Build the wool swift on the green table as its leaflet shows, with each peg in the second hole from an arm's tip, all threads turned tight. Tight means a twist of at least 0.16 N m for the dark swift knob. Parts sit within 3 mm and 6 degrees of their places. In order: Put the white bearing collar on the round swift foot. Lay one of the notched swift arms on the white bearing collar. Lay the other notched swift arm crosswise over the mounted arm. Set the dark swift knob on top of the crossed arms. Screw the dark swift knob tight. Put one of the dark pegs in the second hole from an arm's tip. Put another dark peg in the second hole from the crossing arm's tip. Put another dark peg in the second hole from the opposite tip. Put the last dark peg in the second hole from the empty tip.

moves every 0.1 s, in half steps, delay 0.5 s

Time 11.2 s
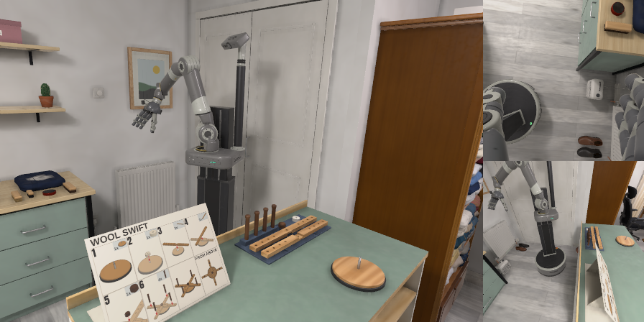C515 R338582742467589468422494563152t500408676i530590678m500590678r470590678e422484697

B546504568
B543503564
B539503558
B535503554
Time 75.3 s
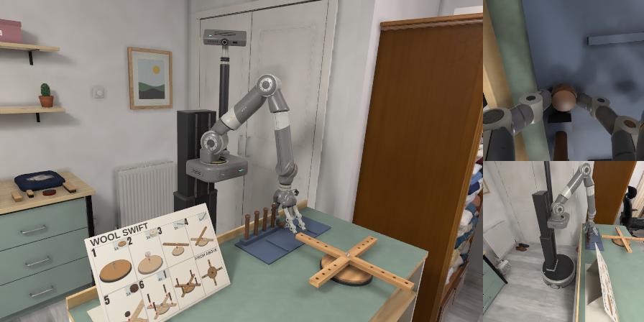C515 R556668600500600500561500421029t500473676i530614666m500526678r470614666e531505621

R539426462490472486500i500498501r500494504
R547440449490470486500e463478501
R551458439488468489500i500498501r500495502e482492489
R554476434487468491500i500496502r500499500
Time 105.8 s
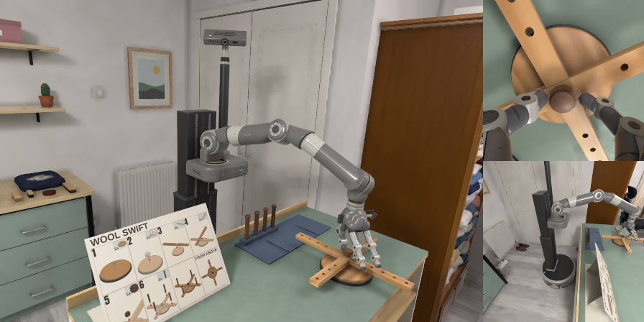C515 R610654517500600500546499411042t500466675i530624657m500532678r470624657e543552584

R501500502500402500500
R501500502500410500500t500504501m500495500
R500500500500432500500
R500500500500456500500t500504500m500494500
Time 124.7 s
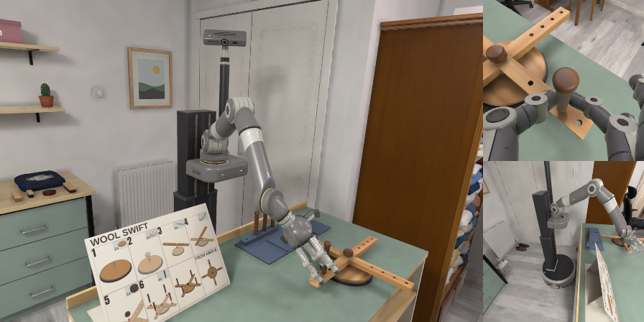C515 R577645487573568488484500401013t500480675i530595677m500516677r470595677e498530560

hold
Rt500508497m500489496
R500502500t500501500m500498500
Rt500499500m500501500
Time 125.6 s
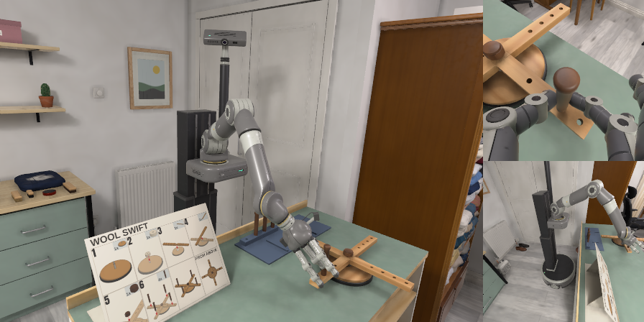C515 R576647487572568488484500401015t500479675i530595677m500518678r470595677e498531559

Ri500519487r500518489
R498498501t500498500i500514490m500503500r500512491
R490492503i500510492r500511491
R482482503i500506495
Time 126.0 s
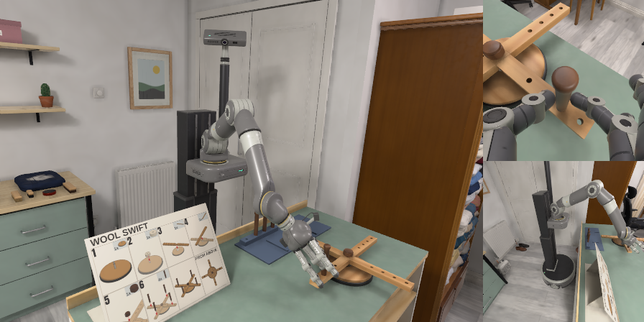C515 R576647487573568488484500401025t500474675i530597675m500522678r470597675e498531559

R472472504
R462466507i500505496r500502498
R455464515
R450466529i500504497
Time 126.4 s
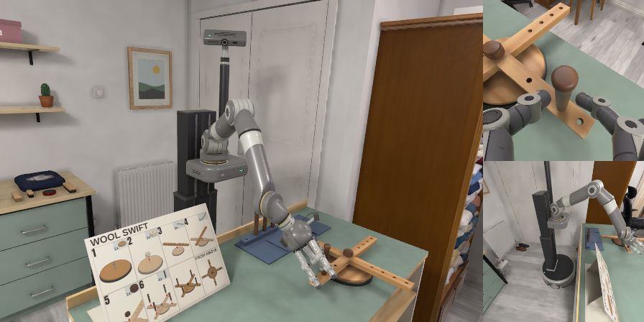C515 R576647487573568488484500401034t500470675i530621661m500528678r470618663e498530559

R444472550i500501499
R439478568
R435484577
R434490580
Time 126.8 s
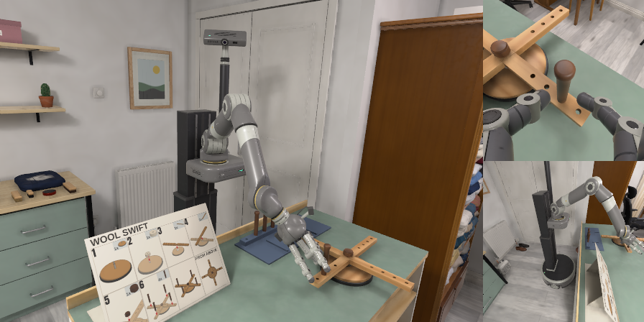C515 R569641488572568488484500401035t500470675i530623659m500529678r470624658e493523563

R434494580502490499500i500502498
R434496580502480499500
R432500580502474499500
R432502580502472499500
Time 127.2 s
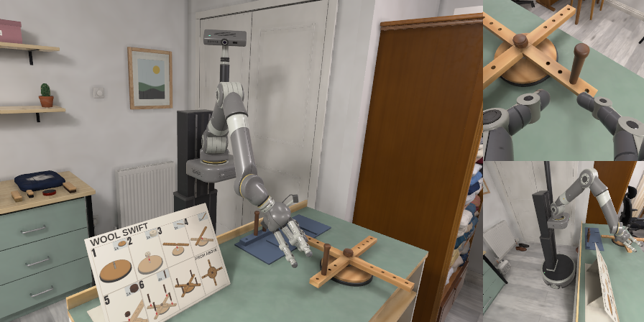C515 R556635501572568487484499401036t500470675i530623658m500529678r470624657e484511570

R434504580502470499500
R435508577502468499500
R436514579504468499500i500503497
R438516581504470499500
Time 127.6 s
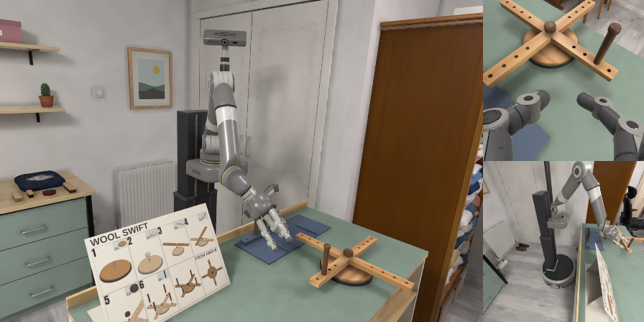C515 R541633519573568494492499400036t500470675i530623659m500529678r470624657e475504576

R443522583502474499500
R448526584502480501500
R458530577
R468532568502496499500
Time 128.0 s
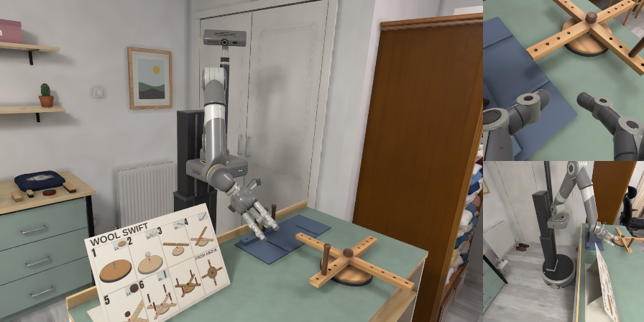C515 R526634537573567510514499401036t500470675i530623659m500529678r470624657e468502578

R482530551
R493526533
R503522518
R509520510
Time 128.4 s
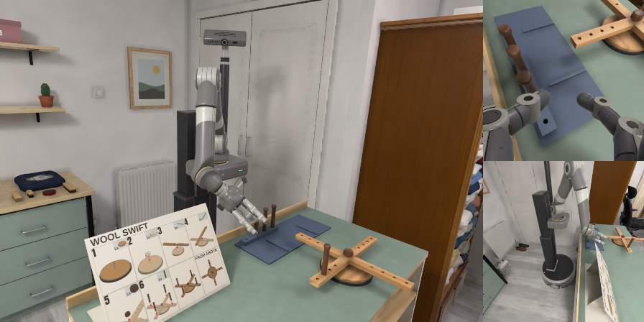C515 R514639556571567522530499405036t500470675i530622659m500529678r470624657e463502578

R507512504
hold
hold
R506506500t500502500i500502498m500497500
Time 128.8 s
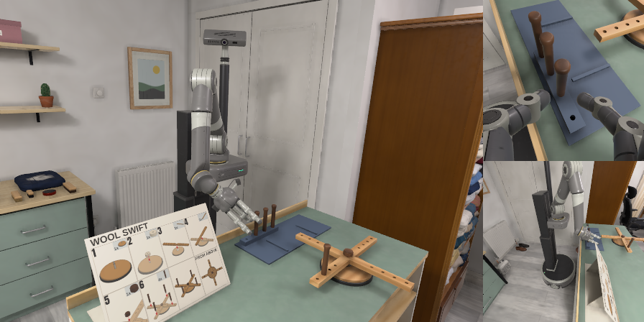C515 R511646566571566523531500405036t500470675i530622659m500529678r470624657e460505575

R515512500
R521518502499498502500t500506499i500499500m500491498r500495504
R526522505t500501500i500503497m500498500r500501500
R525522507t500506499i500501499m500491498r500497503
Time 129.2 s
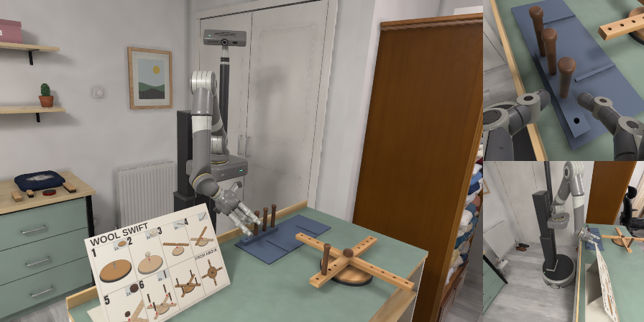C515 R512648566571566523531500405036t500470675i530622659m500529678r470624657e460506574

R521520506t500499501m500503501r500503498
R516516506i500503497
R514512504i500505496
R507506504
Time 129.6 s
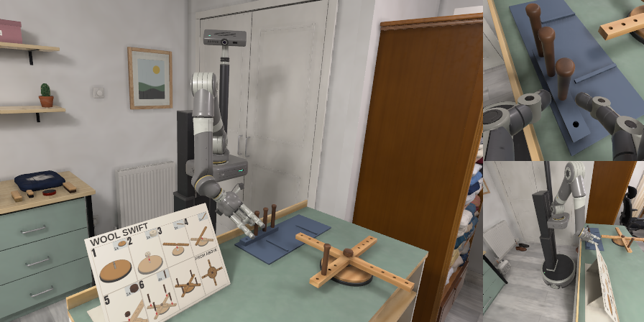C515 R515651567570567524532500405027t500473675i530619662m500524677r470622659e463508570

R502502501
Ri500505496
hold
Rt500504500m500497500
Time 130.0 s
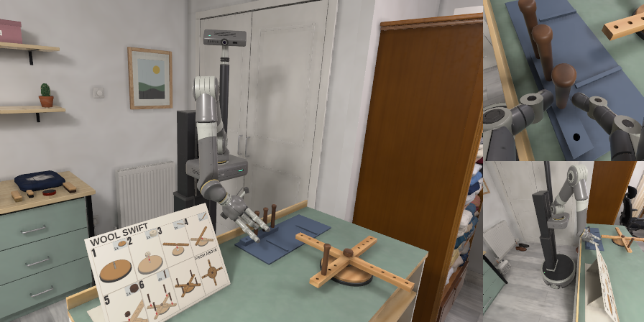C515 R520655568570567524532500405027t500473676i530618663m500524677r470624657e464512567

Rt500505500i500501499m500496500
Rt500505500
Rt500505500m500496500
Rt500505500m500496500
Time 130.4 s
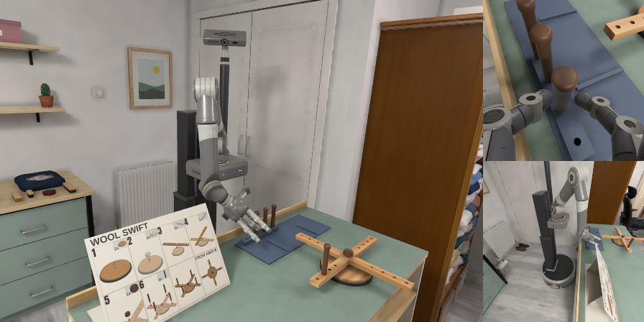C515 R521656568570567523532500405029t500473676i530623658m500525678r470625657e464512567

Rt500505500m500496500
Rt500505500m500496500
Rt500503499i500499501m500496499
Rt500507497i500495504m500488496r500497503
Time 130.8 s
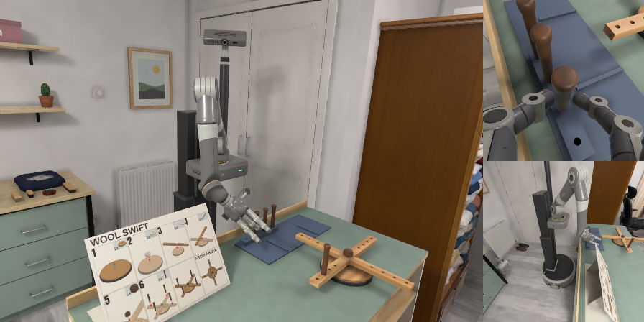C515 R521656568570567523532500405022t500477676i530625657m500522678r470625657e464512567

Rt500511495i500493506m500481492r500493506
R500498500t500512494i500493506m500480491r500492507
R500486500t500513495i500492506m500479491r500492506
R500474500i500492506r500492506
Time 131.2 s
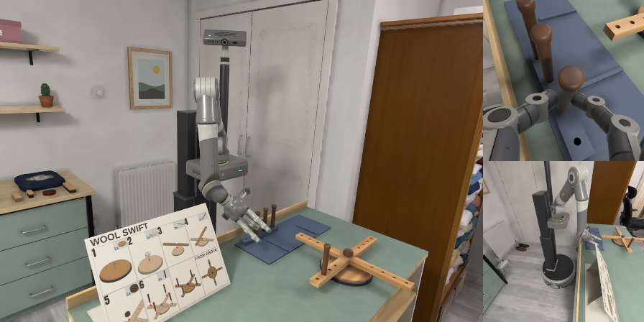C515 R521656568570567523532500405015t500481676i530625657m500520678r470625657e464512567

R500468500i500492506r500492506
R503470497i500492505r500492505
R516474489i500492505r500493505
R531478478i500494504r500496502
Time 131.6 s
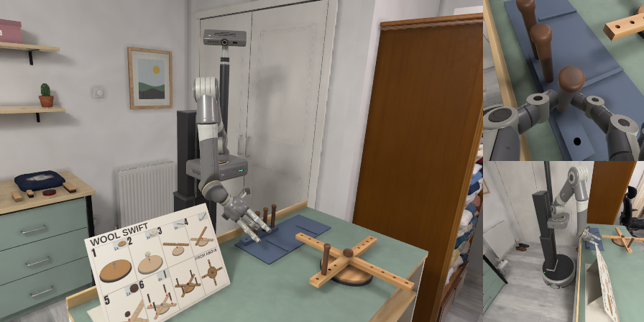C515 R520655568570567523532500405013t500482675i530618663m500518677r470618663e464511568

R551478466500502500500i500493504r500496502
R565476458500508500500i500495503r500500499
R579474456499516498500i500498501
R588474453499522498500i500498501
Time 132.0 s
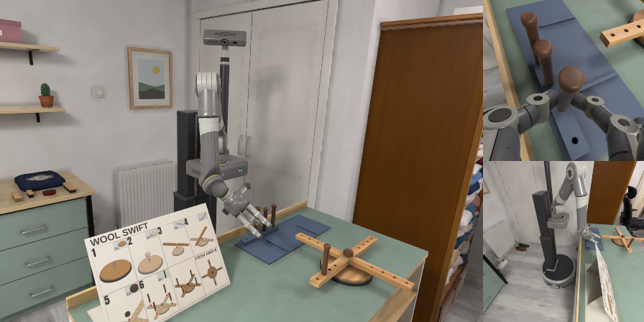C515 R521649568570568523532500405013t500482675i530608670m500518677r470608670e466505574

R592476452500526500500
R593478454500530500500
R593478456498534499500
R593480456498536499500
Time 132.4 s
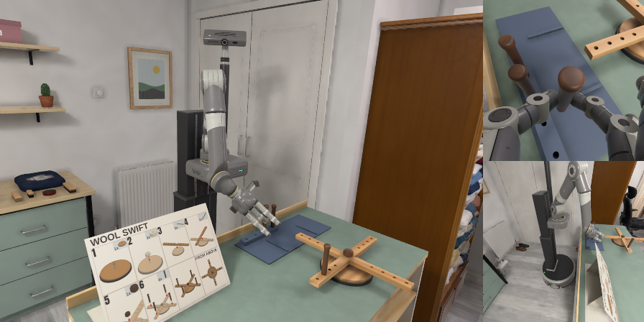C515 R533644560571568520528500404013t500482675i530601674m500518677r470600675e473503576

R593482456498536501500
R593484454498536501500
R595484453498538501500
R592488452498538501500
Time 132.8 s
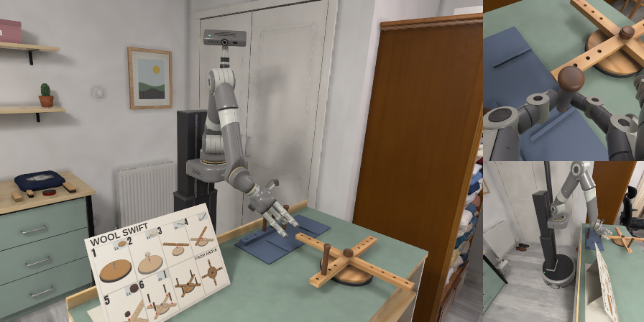C515 R554638549574568506508501400013t500482675i530600675m500518677r470601674e481502579

R592490452498538501500
R592490450498538501500
R593492448498534501500
R590496444498532501500
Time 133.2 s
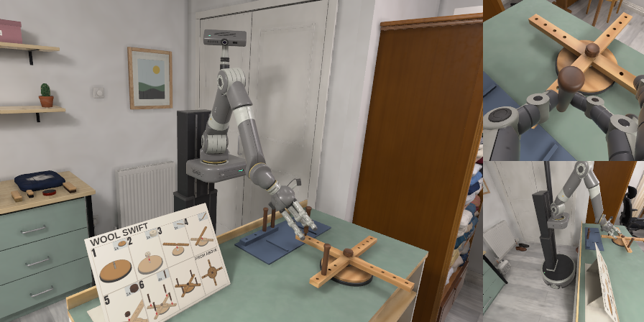C515 R575635538572568486481501402013t500482675i530600675m500518677r470601674e493502583

R588498439498532501500
R588498439498528501500e601550545
R585500435498520501500e585558527
R582504430496514501500
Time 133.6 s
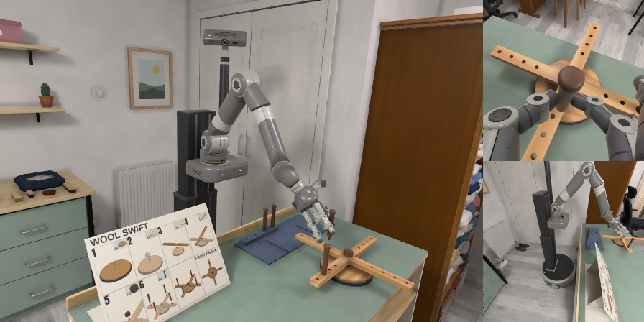C515 R596632527566568467455501411013t500482675i530600675m500518677r470601674e510506588

R574510424
R567514424
R556516427
R542518436
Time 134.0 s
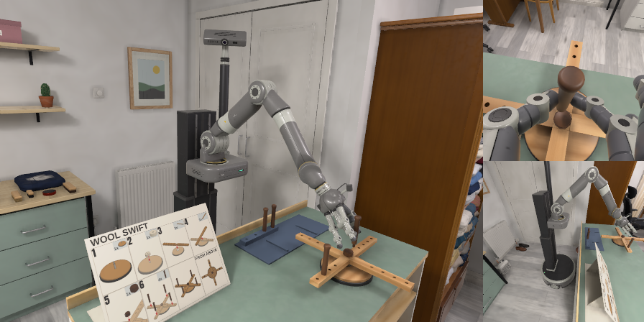C515 R616632513558568455438501422013t500482675i530600675m500518677r470601674e528517593

R525516451
R513516465
R505520482499502498500
R501522496
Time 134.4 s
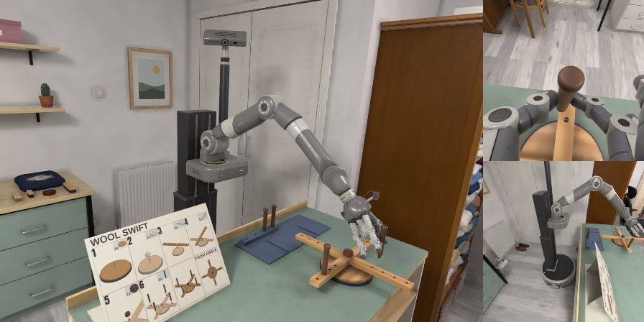C515 R633634497555568452434500425013t500482675i530600675m500518677r470601674e531533580

R500514500
hold
hold
hold
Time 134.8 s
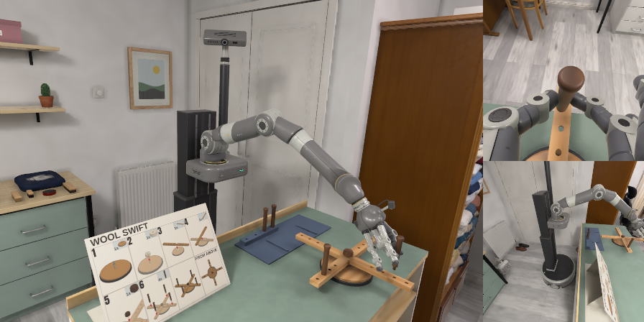C515 R638638488555568451434500425013t500482675i530600675m500518677r470601674e530544573

R500500500498500501500
R501504502495500504500
R503506503493500506500
R504508505493500506500
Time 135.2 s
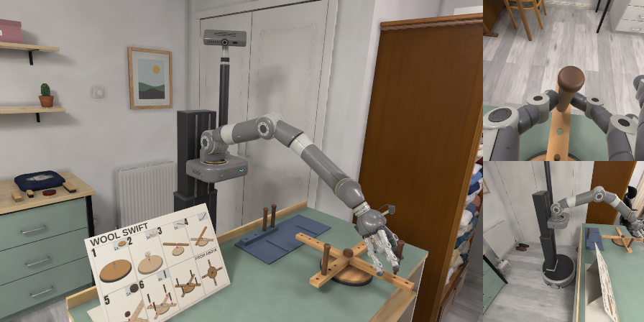C515 R638640487555568451433500426013t500482675i530600675m500518677r470601674e531545573

R502508501495500506500
R500508500
R499508498
R500510500
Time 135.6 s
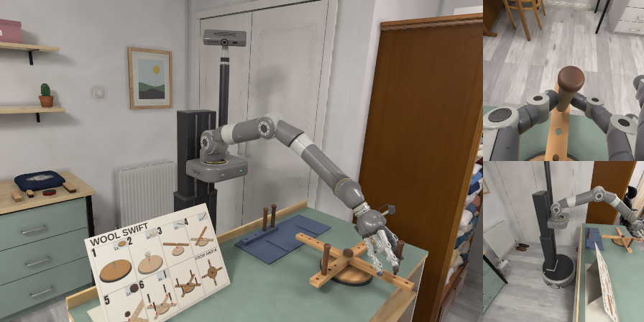C515 R639641488554567450433498425013t500482675i530600675m500518677r470601674e534545575

R501510502
R500510500
R500510500
R500508500
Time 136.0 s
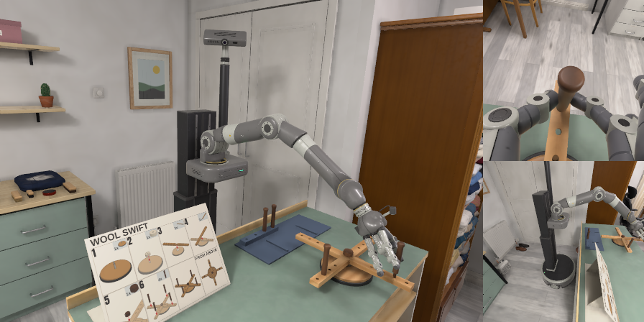C515 R639643488552568448434494425013t500482675i530600675m500518677r470601674e536547577

R501508502
R501508502
R498508501
hold
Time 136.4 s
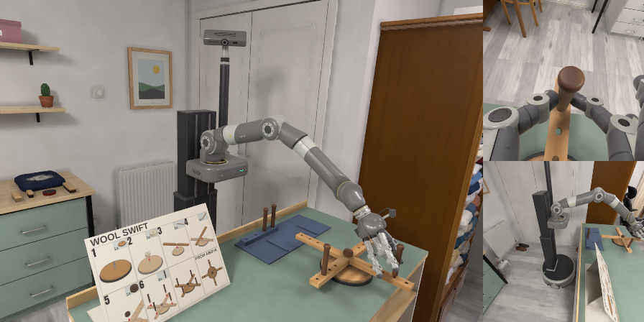C515 R639645488552568448434494425013t500482675i530600675m500518677r470601674e536548577

R500502500
hold
hold
Rt500511496i500499500m500482493r500506497
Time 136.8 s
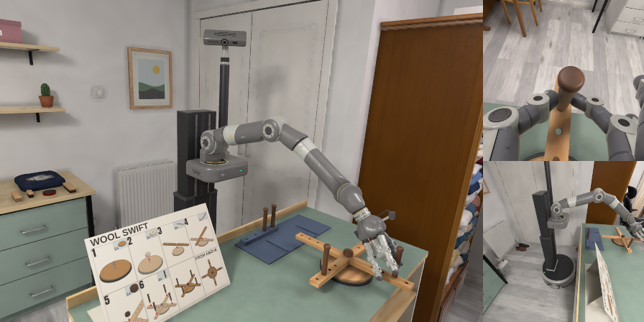C515 R639647488552568448434494425013t500482675i530600675m500518677r470601674e537549577

Rt500504499m500492498r500503499
Rt500499500i500501500m500501500r500499500
Rt500498500i500501500m500502500
Rt500497500m500503500
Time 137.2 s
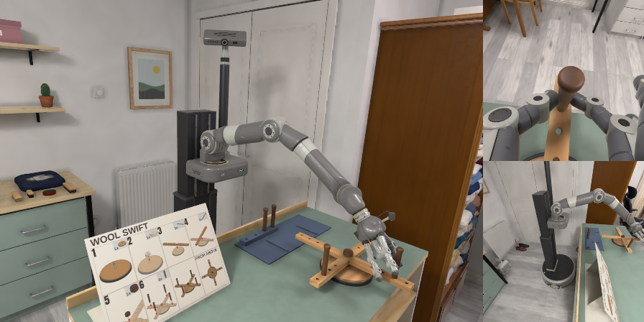C515 R639647488552568448434494425013t500482675i530600675m500518677r470601674e537549577

Rt500496500m500503500
Rt500493500i500510494m500505500r500513492
Ri500514491m500504500r500520488
Ri500514491r500525483
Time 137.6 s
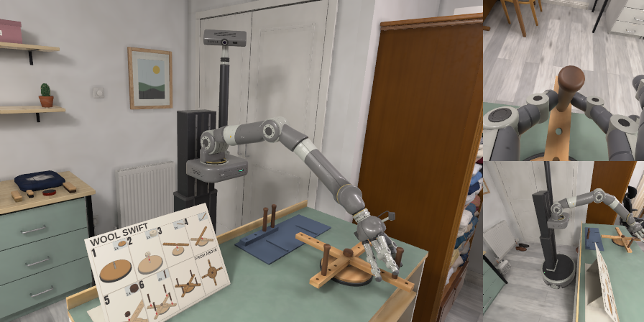C515 R639647488552568448434494425016t500481676i530600675m500520678r470601674e537549577

Ri500513491r500518487
Ri500512490r500508494
Ri500509492r500506495
Ri500506495r500505495
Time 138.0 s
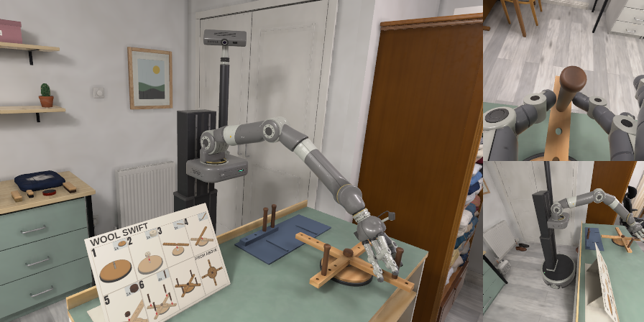C515 R639647488552568448434494425025t500476676i530604672m500524678r470599676e537549577

hold
Rr500504497
R498500501t500497500m500502500
R493494504m500503500
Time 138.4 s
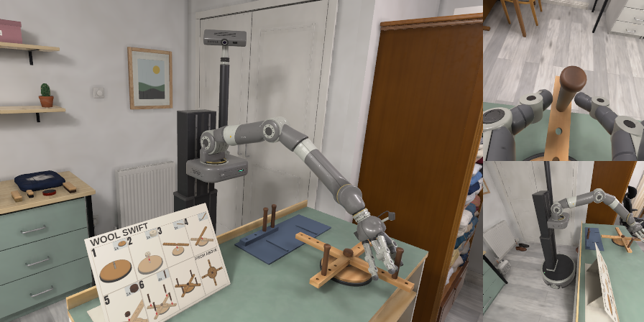C515 R639647488552568448434494425029t500473676i530620661m500525678r470619662e537549577

R489484512t500497500r500502498
R483472520
R474466526
R468462534500496500500
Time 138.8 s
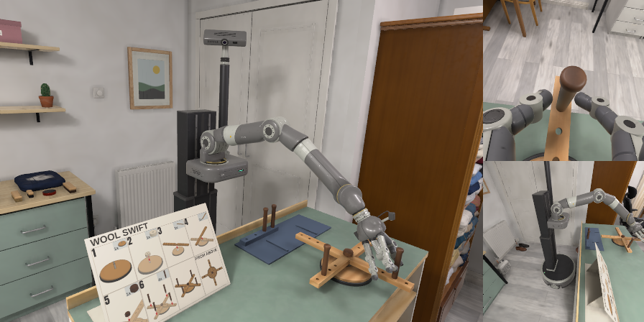C515 R639647488552568448434494425029t500473676i530625657m500526678r470622660e537549577

R462462542500494500500
R452468556502488501500
R443476569502480501500
R434484574502476501500e453430516
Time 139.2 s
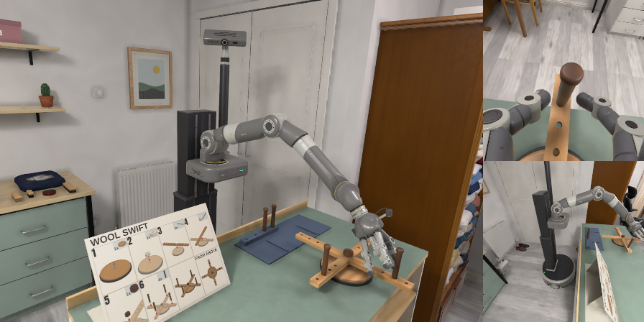C515 R636643491552567448434494425035t500470676i530624657m500528678r470625657e537540582

R430496575502474501500e445438504
R425504570502470501500
R421510565504468501500
R415512558504468501500
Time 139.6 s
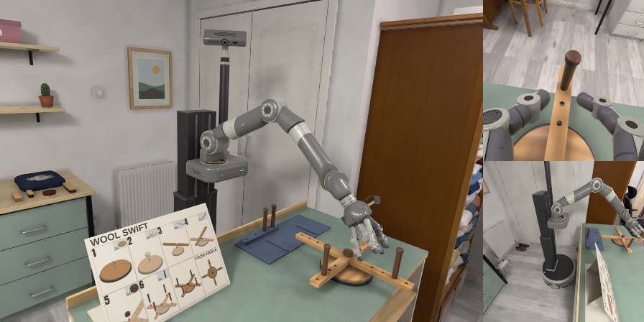C515 R626635502556567452439494421035t500470676i530624657m500528678r470625657e532524590

R412514555504466501500
R413516551504464501500
R411516545504462501500
R408516542504462501500
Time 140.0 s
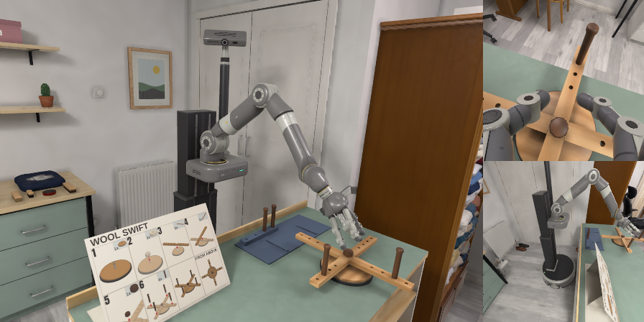C515 R610634518564568465457494410035t500469676i530624657m500528678r470625657e520512590

R407516540504464501500
R407516540504464501500
R407514538502464501500
R405514538502464501500
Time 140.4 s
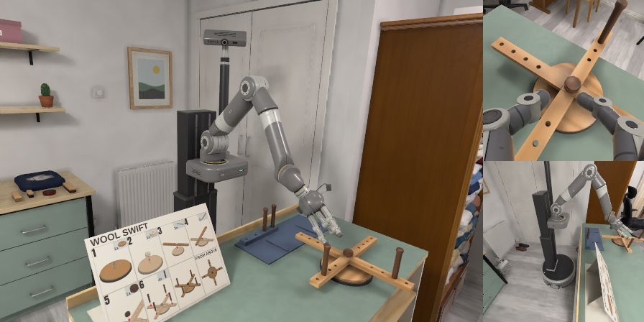C515 R591637530570569483480495402035t500469676i530624657m500528678r470625657e508507585

R407512538505464503500
R407512540505466503500
R409510544502468501500
R410508547502470501500
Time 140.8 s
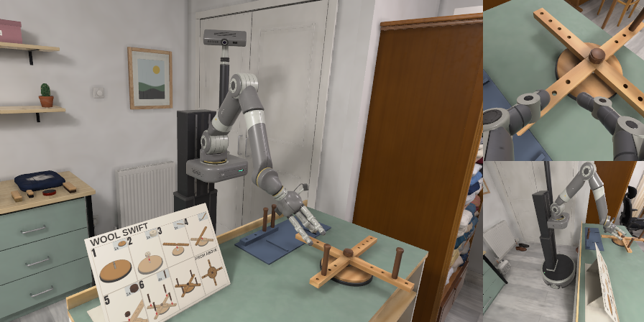C515 R571640540572569503507497400035t500469676i530624657m500528678r470625657e498506581

R415506550502472501500
R421504557502474501500
R428504561503476503500
R442504559501484502500
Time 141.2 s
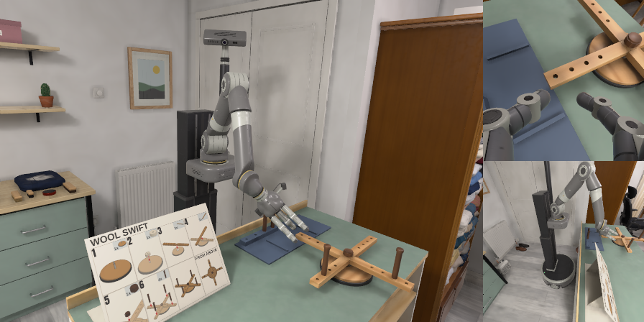C515 R550642550568570521532498405035t500469676i530624657m500528678r470625657e489505577

R459504554501492502500
R476506540
R489508528
R501514516
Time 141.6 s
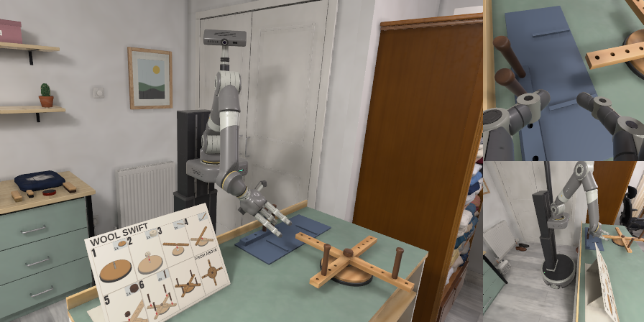C515 R531643562562570535549499413035t500469676i530624657m500528678r470625657e483504577

R507518508
R506514505
hold
hold
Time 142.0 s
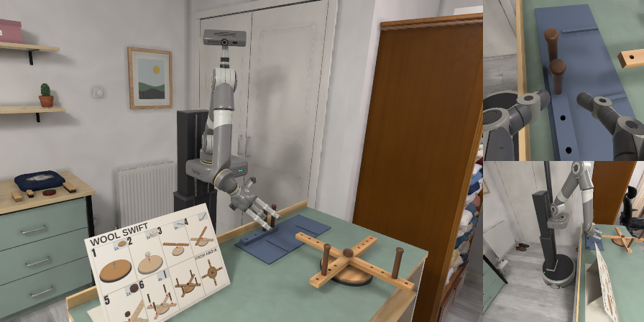C515 R523644573560571538554500416035t500469676i530624657m500528678r470625657e480502579

R507504502t500503500m500497500
R514512504t500503499m500495499r500499501
R519518507499498498500t500502500m500497500r500500501
R522522510t500505499i500499501m500493498r500498502
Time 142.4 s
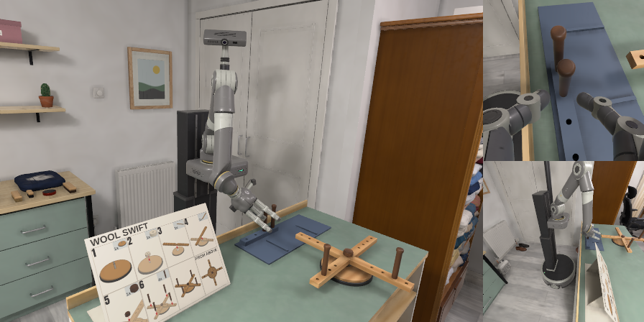C515 R524647575559571538554500416035t500469676i530624657m500528678r470625657e481504577

R520522511t500501500i500500499m500501500r500500499
R517520509
R515516508i500502498m500503501r500503497
R510514507i500505496
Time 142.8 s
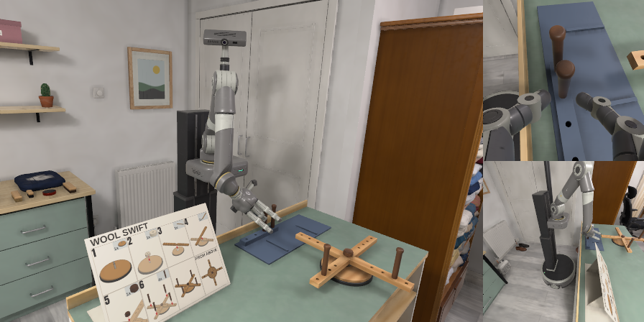C515 R526649575559571538554500416031t500471676i530624657m500525678r470625657e482506575

R506506505i500505496
hold
Rr500505496
hold
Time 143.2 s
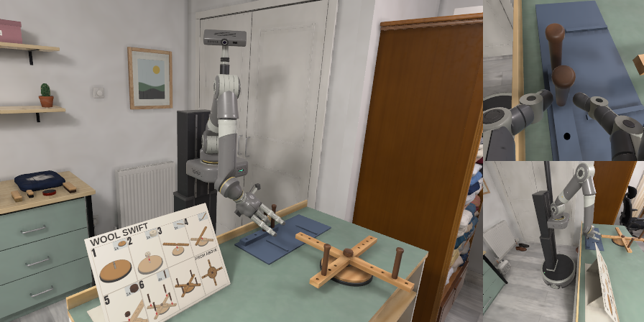C515 R531654578560570539555500416028t500473675i530621661m500525677r470620661e485509572

Rt500503500i500501499m500496500r500502498
Rt500504500i500501499m500495500
hold
Rt500504500m500495500
